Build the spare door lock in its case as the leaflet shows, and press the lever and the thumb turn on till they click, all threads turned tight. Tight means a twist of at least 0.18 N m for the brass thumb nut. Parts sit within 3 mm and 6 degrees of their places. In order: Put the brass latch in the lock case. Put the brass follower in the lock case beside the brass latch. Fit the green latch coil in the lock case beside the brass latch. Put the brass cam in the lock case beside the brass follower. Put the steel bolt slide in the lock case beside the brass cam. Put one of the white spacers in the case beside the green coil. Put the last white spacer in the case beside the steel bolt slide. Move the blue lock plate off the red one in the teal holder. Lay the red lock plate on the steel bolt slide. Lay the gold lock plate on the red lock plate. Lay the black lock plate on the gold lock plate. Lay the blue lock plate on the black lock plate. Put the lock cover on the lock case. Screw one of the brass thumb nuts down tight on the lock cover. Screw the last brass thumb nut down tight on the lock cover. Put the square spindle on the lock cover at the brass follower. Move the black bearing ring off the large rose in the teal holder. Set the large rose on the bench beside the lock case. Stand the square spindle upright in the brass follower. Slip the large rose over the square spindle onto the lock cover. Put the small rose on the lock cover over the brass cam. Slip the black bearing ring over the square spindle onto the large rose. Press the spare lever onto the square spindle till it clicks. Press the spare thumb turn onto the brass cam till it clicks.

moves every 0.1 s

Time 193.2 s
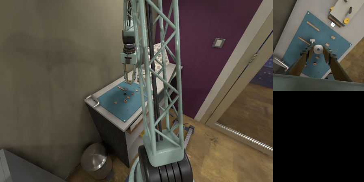C539 R488624442498600498598501482045e505462356 E447539

R539491552502491498500
R539494552502491499500
R539496552502491499500
R539498552502491499500
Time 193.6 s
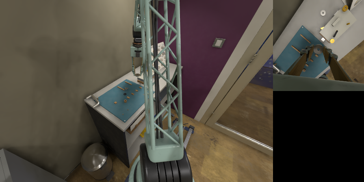C539 R504620464498600498600501495045e513469369 E447539

R539501552502491498500
R539504551503492498500
R534508546503493499500
R529511538503494499500
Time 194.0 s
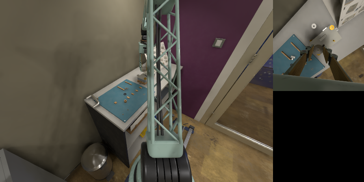C539 R519620483499600498600501507045e521480383 E447539

R518513525502496499500
R509513513502498499500
R503510505
R501506501
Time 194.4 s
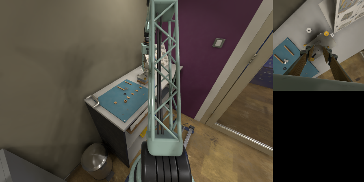C539 R526626492499600499599501512045e523486389 E447539

hold
hold
hold
hold
hold
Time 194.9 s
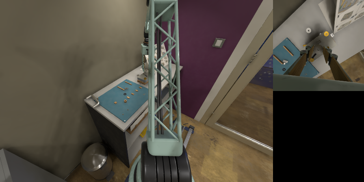C539 R526626492500600500599500512045e523486389 E447539

R501500494
R501500488
R502500485
R502501486
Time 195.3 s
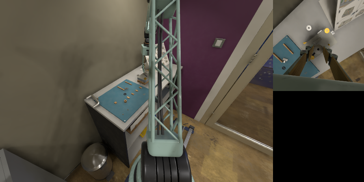C539 R527626488500600501599500512045e523483386 E447539

R502501490
R501501494
R500502497
R500502499
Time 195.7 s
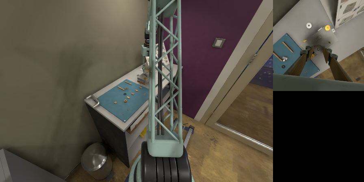C539 R527627485500600500599500512045e523481384 E447539

hold
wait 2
R500501499
R500502499
R500504500
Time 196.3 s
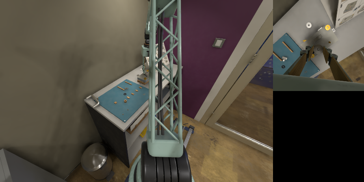C539 R527628485500600500599500512045e523482384 E447539

R500505500
R500506500
R500505500501500500500
R500505501
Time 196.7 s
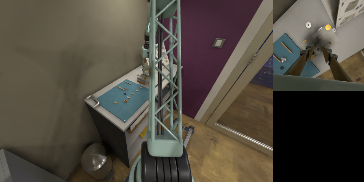C539 R527630485500600500599500512045e523482385 E447539

R500505500
R500506500
R500506500
R500506500
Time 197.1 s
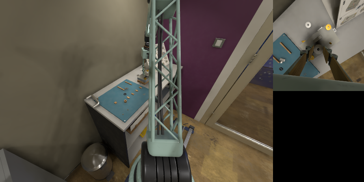C539 R527633485500600500599500512045e524483386 E447539

R500506499
R500506500
R500505500
R500505500
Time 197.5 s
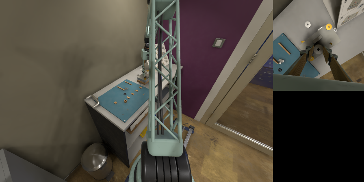C539 R527635485500600500599500512045e524484387 E447539

R500500500
hold
hold
hold
hold
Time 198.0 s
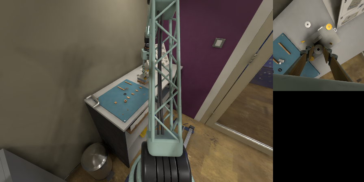C539 R527635485500600500599500512045e524484387 E447539

hold
R499500499501500499500
R499501499
R499501499
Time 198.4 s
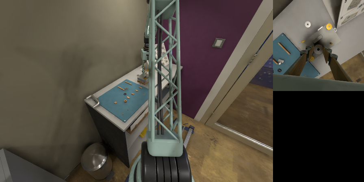C539 R527635485501600502599499512045e523483386 E447539

R500501499
hold
R501501499
R502501500
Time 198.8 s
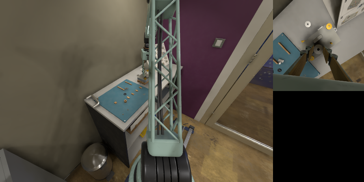C539 R527635484501600501599499512045e523483386 E447539

R502501501
hold
R500501502
R500501502501500500500
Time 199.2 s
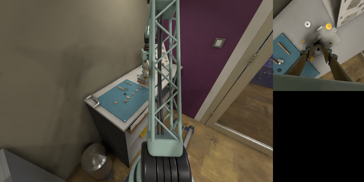C539 R527635485500600501599499512045e523484387 E447539

R499501501
hold
R499501499
R500502499
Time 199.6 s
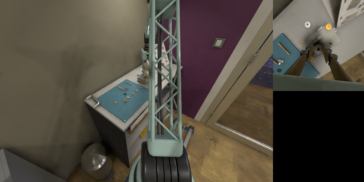C539 R527635485500600502599499512045e523483386 E447539

R500503499
hold
hold
R500496500
R500489500
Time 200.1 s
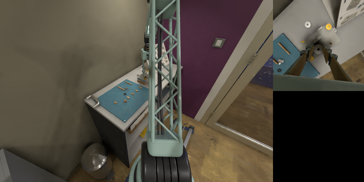C539 R527634485500600502599499512045e523483386 E447539

R500484499
R500484500
R500486502
R499488504
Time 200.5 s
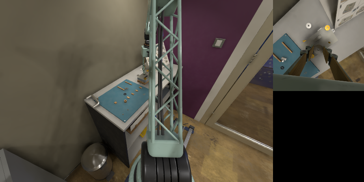C539 R527628485500600502599499512045e523481383 E447539

R499494509
R498499513
R498501514
R498500511
